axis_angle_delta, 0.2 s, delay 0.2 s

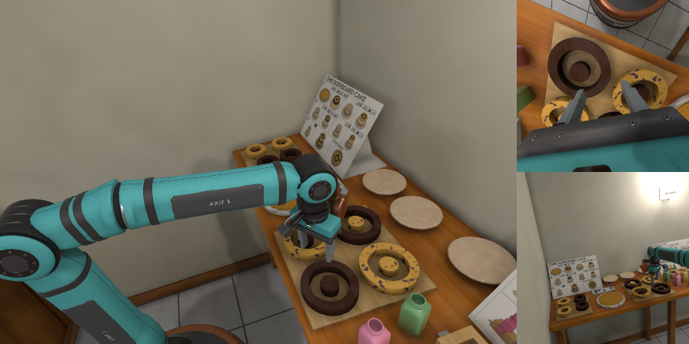R 447 -282 105, 0 0 -100, 0 100 0, 64. Base. Camera 39 -569 702, 56 61 -56, 65 -74 -16

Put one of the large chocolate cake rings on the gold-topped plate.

position: -2.3 -4.8 -3.8; rotation: 0.51 0.81 0.28 0.1
base: 0.0 0.0 0.0
